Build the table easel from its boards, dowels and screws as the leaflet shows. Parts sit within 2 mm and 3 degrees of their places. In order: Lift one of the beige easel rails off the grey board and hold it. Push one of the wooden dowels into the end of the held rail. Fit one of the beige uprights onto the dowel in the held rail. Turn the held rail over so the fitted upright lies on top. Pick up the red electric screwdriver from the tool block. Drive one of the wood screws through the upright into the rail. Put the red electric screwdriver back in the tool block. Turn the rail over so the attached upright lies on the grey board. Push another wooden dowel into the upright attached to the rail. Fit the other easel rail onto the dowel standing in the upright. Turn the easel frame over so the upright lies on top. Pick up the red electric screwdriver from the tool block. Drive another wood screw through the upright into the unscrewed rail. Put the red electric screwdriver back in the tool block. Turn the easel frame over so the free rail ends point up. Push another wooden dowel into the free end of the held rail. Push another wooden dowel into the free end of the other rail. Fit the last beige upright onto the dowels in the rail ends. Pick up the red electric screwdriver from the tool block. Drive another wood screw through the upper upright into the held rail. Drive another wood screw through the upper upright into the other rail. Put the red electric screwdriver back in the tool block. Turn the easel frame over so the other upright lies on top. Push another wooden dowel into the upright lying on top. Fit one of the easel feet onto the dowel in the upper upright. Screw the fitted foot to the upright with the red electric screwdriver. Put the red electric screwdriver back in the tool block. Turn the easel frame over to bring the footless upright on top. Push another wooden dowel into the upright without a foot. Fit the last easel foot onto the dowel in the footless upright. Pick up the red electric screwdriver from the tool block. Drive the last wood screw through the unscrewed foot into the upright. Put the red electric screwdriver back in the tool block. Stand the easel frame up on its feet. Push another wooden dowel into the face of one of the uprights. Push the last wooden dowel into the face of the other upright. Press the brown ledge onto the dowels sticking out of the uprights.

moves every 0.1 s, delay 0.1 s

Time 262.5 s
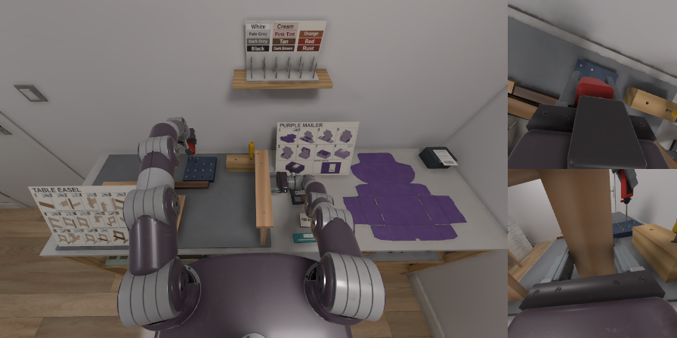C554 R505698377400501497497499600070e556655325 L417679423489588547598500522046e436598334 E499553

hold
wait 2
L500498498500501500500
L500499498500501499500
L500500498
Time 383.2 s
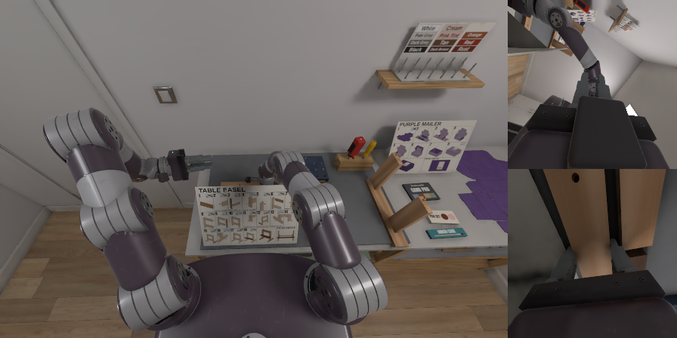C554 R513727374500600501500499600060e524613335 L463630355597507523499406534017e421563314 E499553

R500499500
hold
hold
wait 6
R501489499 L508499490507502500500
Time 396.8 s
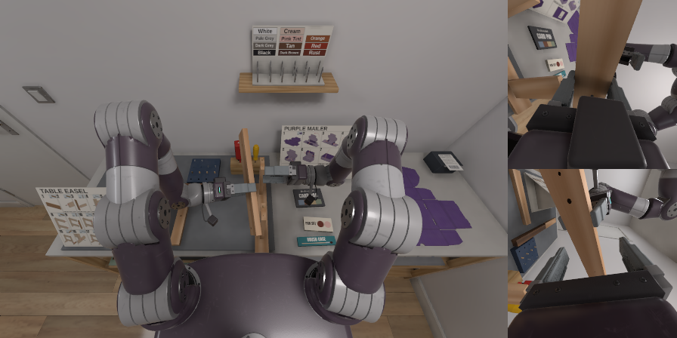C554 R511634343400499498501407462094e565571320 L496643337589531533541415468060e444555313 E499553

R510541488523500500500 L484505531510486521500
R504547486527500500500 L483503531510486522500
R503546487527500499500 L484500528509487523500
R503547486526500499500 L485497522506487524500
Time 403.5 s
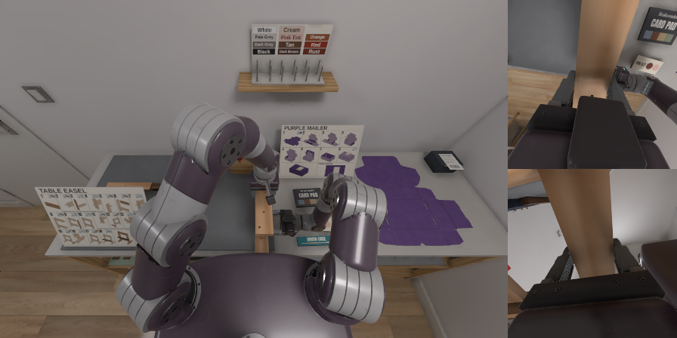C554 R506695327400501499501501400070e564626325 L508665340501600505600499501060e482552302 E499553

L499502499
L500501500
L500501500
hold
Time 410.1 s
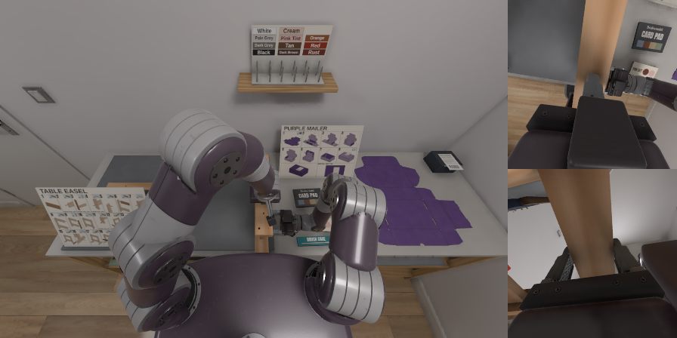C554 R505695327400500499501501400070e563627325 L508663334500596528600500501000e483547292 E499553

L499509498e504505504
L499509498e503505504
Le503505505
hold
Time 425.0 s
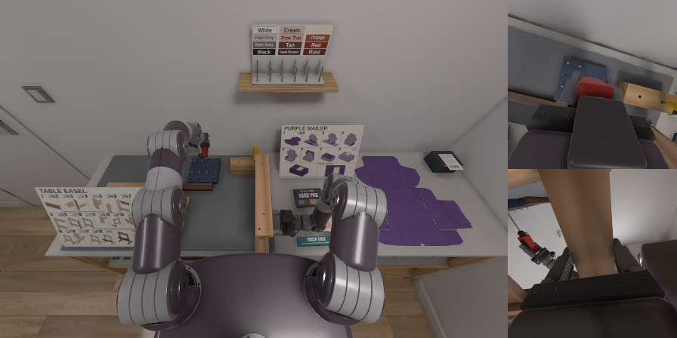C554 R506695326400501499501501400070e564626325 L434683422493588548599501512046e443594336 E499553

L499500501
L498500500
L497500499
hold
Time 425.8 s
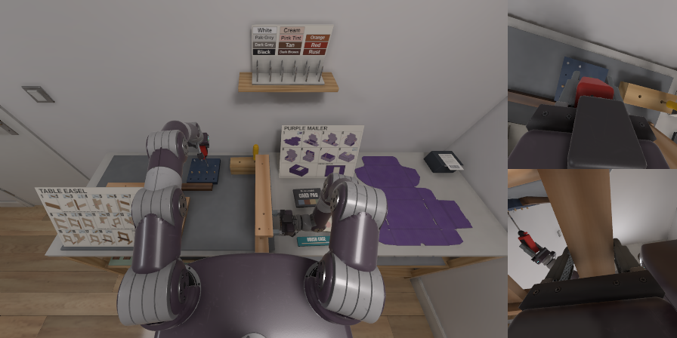C554 R506695326400501499501501400070e564626325 L433683422494587548599500512046e443594335 E499553

L500499500
hold
L500499499
hold
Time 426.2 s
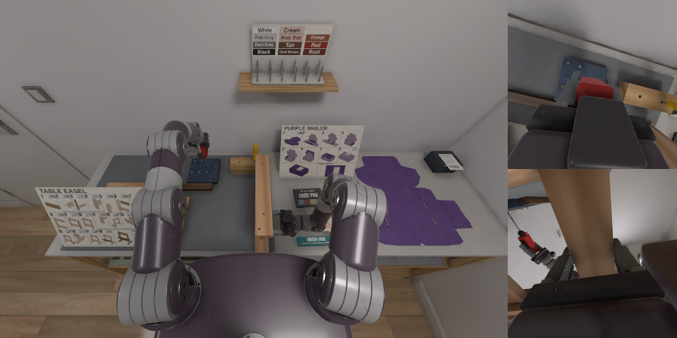C554 R506695326400501499501501400070e564626325 L433683422494588548599501512046e443594336 E499553

hold
L500498499
L500496499
L500492499
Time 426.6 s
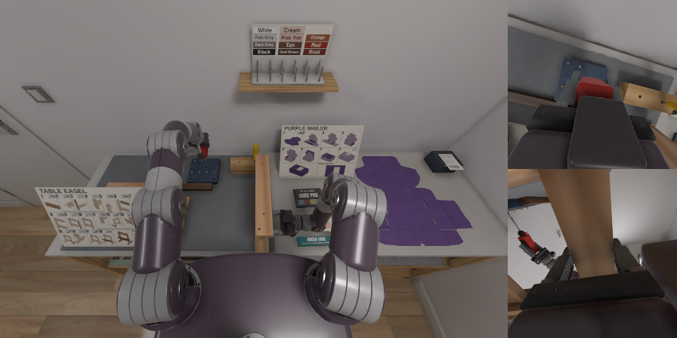C554 R506695326400501499501501400070e564626325 L433683422494588548599501512046e443594335 E499553

L500487499
L500485498
L500485498
L500488499
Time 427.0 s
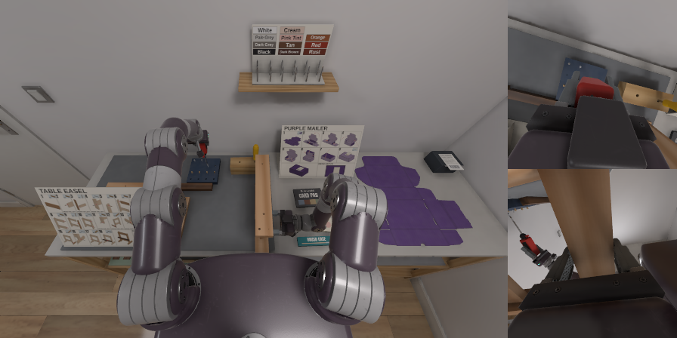C554 R506695326400501499501501400070e564626325 L433678422494588548599501512046e443590335 E499553

L500490499
L500493498
hold
hold
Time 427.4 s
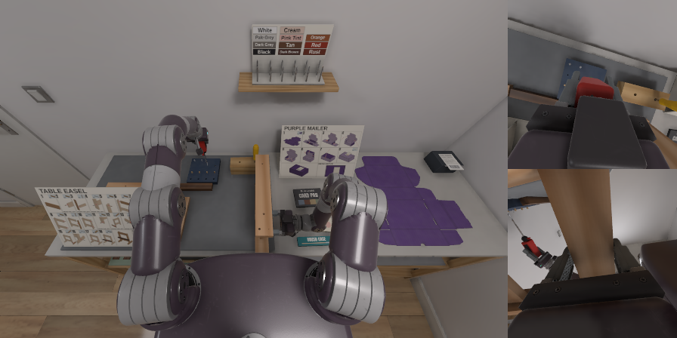C554 R506695326400501499501501400070e564626325 L433675422494587548599501512046e443588334 E499553

L500498499
hold
hold
hold
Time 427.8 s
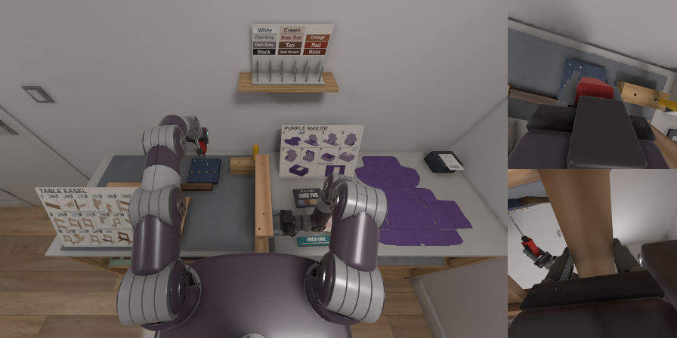C554 R506695326400501499501501400070e564626324 L433675422494587548599501512046e443589334 E499553

hold
hold
hold
hold
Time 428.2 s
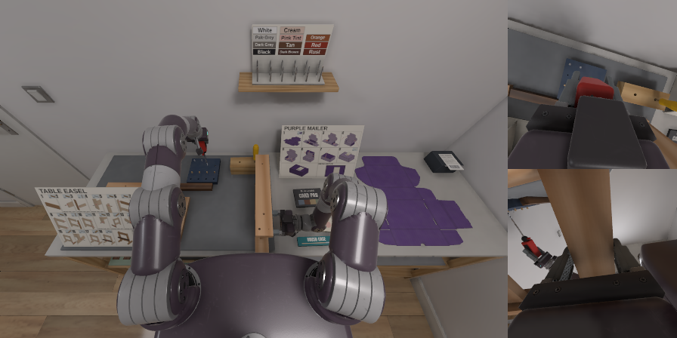C554 R506695326400501499501501400070e564626324 L433675422494587548599501512046e443589334 E499553

L501485497
L504471493500501500500
L512463483500502500500
L520461473500503500500
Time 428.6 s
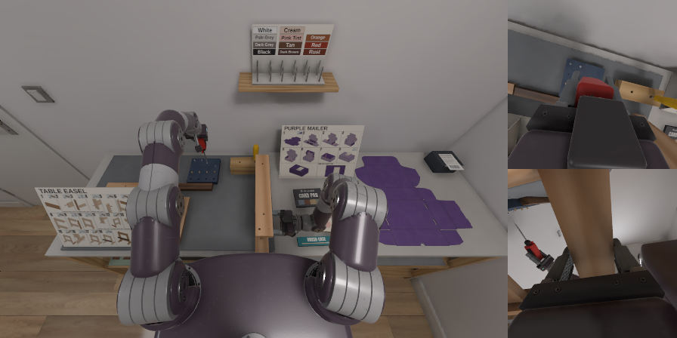C554 R506695326400501499501501400070e564626324 L436666419494587549599501510046e445579330 E499553

L524461468499503499500
L524461467499503499500
L524462467499504500500
L523462468499504500500
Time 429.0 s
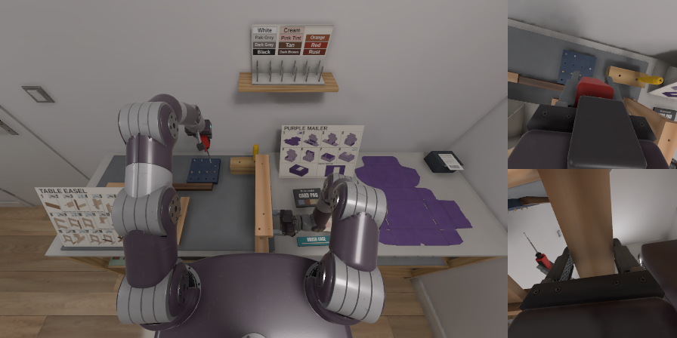C554 R506695326400501499501501400070e564626325 L446649406497587549600500505046e449559319 E499553

L523462468499503500500
L523462468500503500500
L524463468500504499500
L524463468499504499500
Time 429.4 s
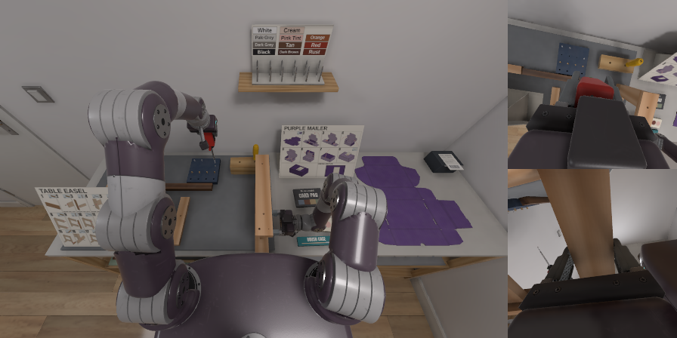C554 R506695326400500499501501400070e564626325 L456633392500587549600500500046e454546304 E499553

L523462467499503500500
L524463466499503500500
L526466464500504499500
L528471462500504499500
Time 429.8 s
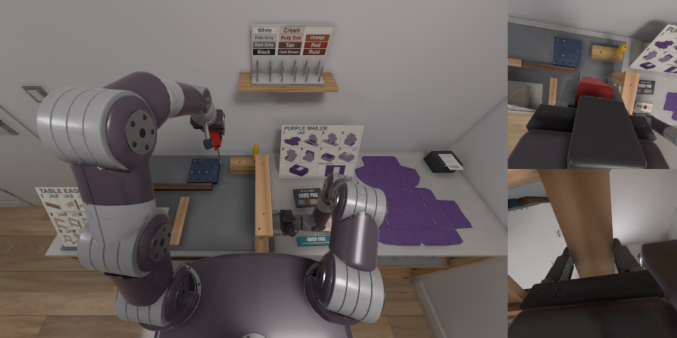C554 R506695327400500499501501400070e564626325 L467617378502587549600500495046e456537287 E499553

L529478460499504500500
L531484458499504500500
L532491457499503499500
L532496457499503499500
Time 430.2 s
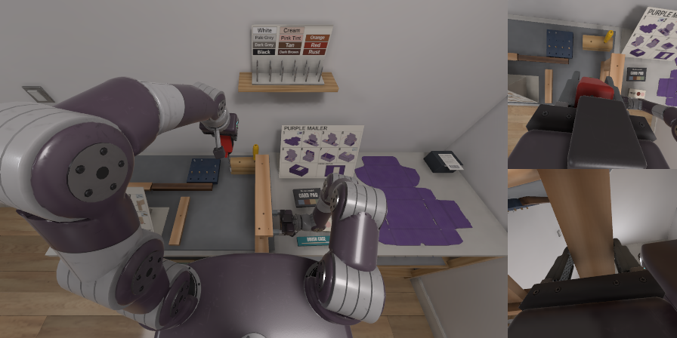C554 R506695327400500499501501400070e564626325 L481610361505587548600500490046e456532272 E499553

L532499457499504499500
L532499456499504499500
L532499455499504500500
L533500455499504500500
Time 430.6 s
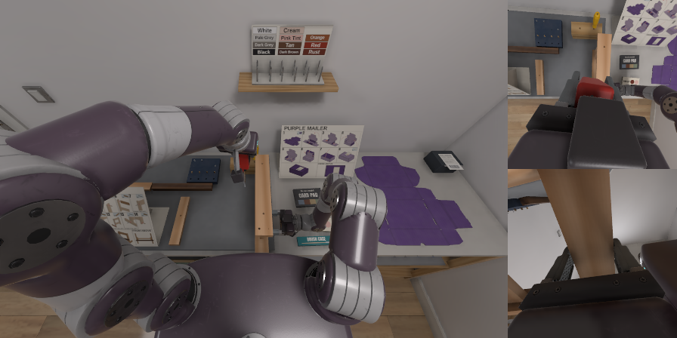C554 R506695327400500499501501400070e564626325 L495610342507587548599500485046e454531262 E499553

L533500456499504499500
L531502458499503499500
L519508473499502499500
L508513488
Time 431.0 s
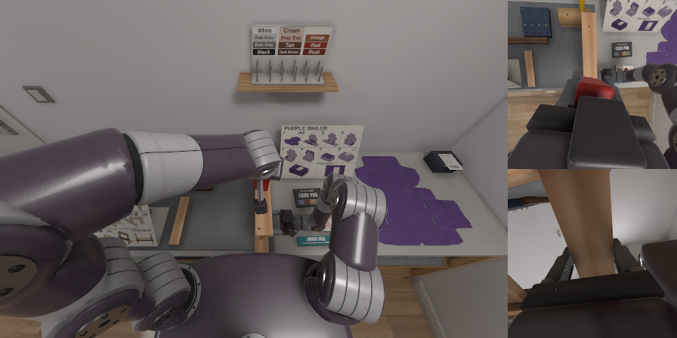C554 R506695327400500499501501400070e563626326 L508612327510588547598499481046e453531260 E499553

L502511495
L500505497500501500500
hold
hold
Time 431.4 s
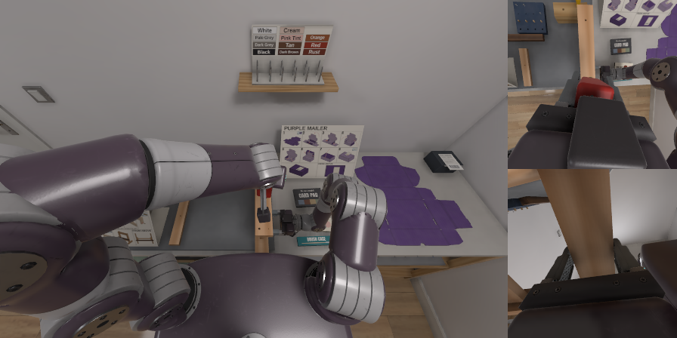C554 R506695327400500499501501400070e564626325 L508615326510588547598499480046e454531260 E499553

hold
hold
hold
hold
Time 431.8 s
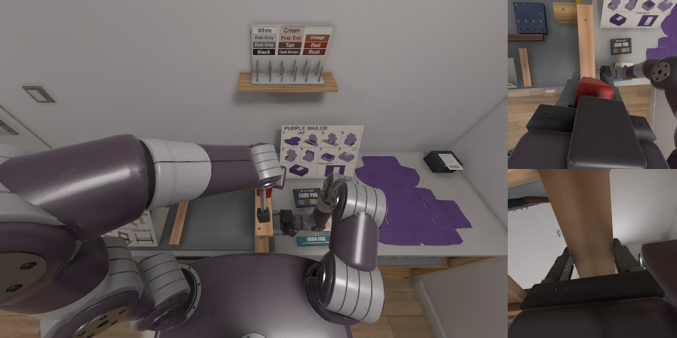C554 R506695327400500499501501400070e564626325 L508615326510588547598499480046e454531260 E499553

hold
hold
hold
L500501498
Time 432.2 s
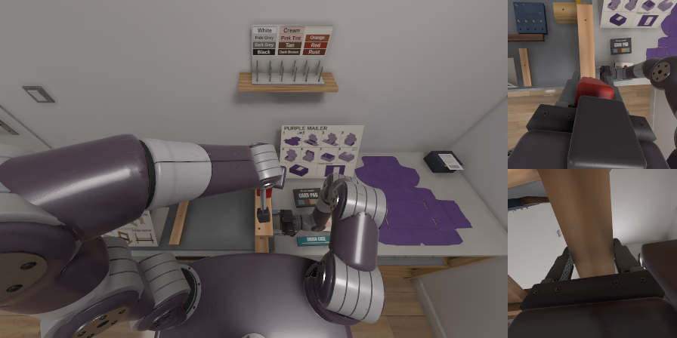C554 R506695327400500499501501400070e564626325 L508615326510588547598499480046e454531260 E499553

L501503498
L501503497500500501500
L501503497
L500504498
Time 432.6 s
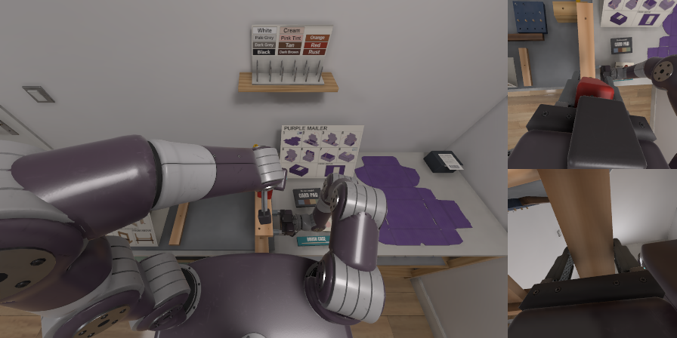C554 R506695327400500499501501400070e564626325 L509617325510588547598500480046e455532261 E499553

L499504499
L499504499
L499504498
L499504498
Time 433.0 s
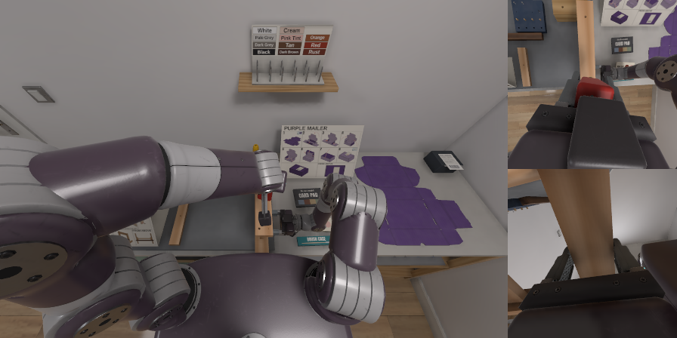C554 R506695327400500499501501400070e564626325 L509620325510588547598500480046e456532262 E499553

L500504498
L500504498
L499503498
L499503498
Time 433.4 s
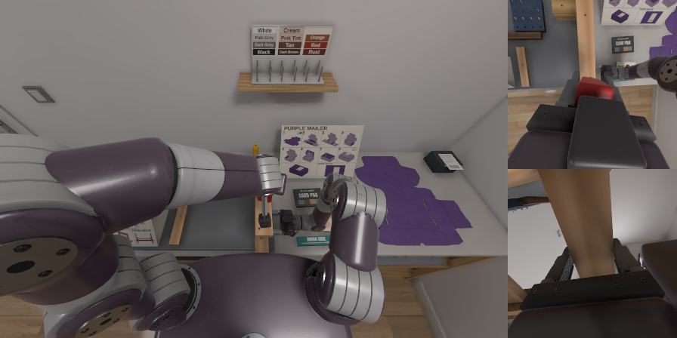C554 R506695327400500499501501400070e564626325 L509622325510588547598500480046e458532263 E499553

L499503498
L500503499
L500502499
L499501498
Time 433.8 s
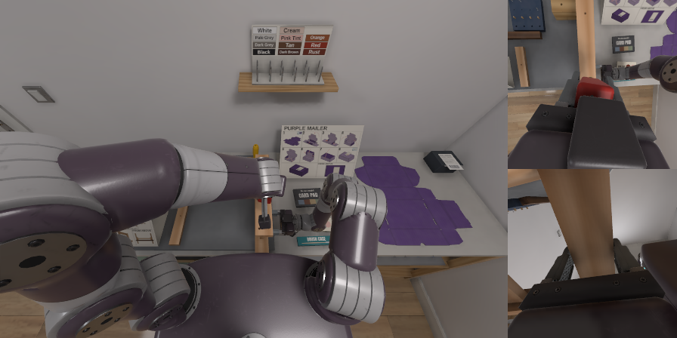C554 R506695327400500499501501400070e564626325 L509624326510588547598500480046e459532264 E499553

L499502498
L499502498
L499498498
hold
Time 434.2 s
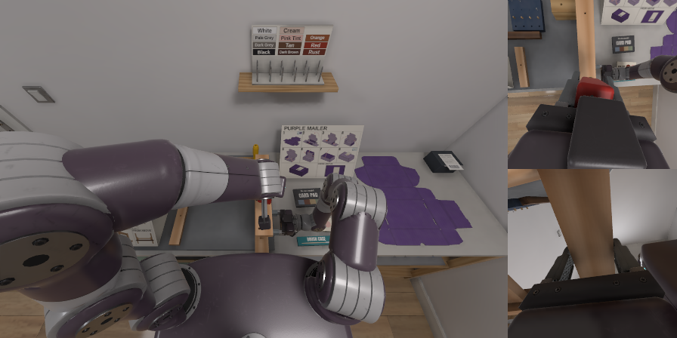C554 R506695327400500499501501400070e564627325 L509624325510588547598500480046e459532264 E499553

hold
hold
hold
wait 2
L499501498
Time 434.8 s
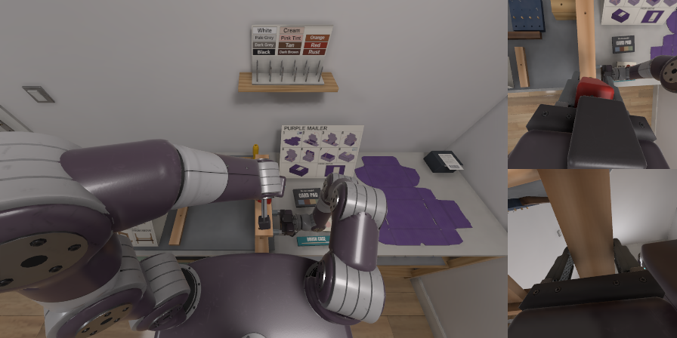C554 R506695327400500499501501400070e564626325 L509624325510588547598500480046e459532264 E499553

L499504497
L499507497
L499507497499500500500
L499508498
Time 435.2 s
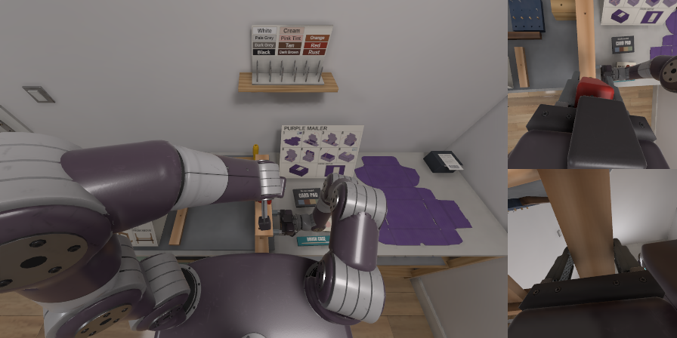C554 R506695327400500499501501400070e564627326 L509624325510587548598500480046e459532264 E499553

L499508498
hold
hold
hold
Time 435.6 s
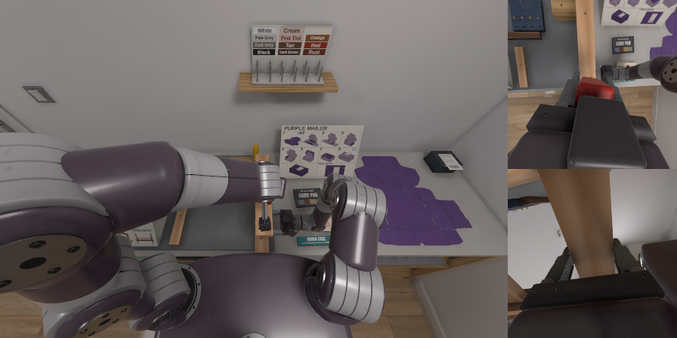C554 R506695327400500499501501400070e564627325 L509625325510587548598500481046e459533264 E499553

hold
hold
L499507497
L499508497
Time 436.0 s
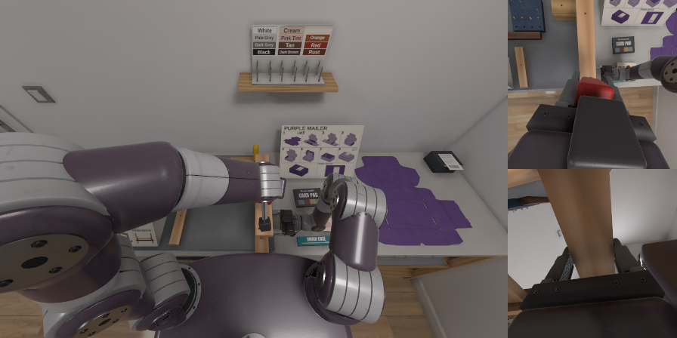C554 R506695327400500499501501400070e564626325 L509625325510587548598500481046e459533264 E499553

hold
hold
hold
L499508498
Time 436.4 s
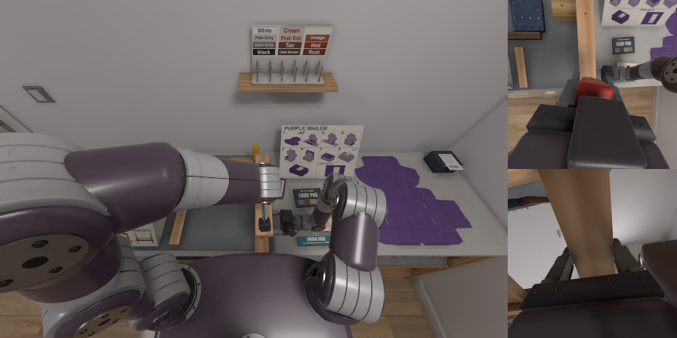C554 R506695327400501499501501400070e564626325 L509625325510587548598500481046e459533264 E499553

hold
L499508497
hold
hold
